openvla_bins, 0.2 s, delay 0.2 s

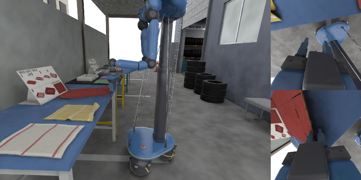R -300 -17 1599, -63 77 -7, 66 58 47, 17. L -193 -9 1250, -2 97 25, 37 -23 90, 50. Base. Camera 1232, 3 -97 -26

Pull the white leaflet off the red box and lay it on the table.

128 128 128 128 128 128 0 128 128 128 128 128 128 137 128 128 128
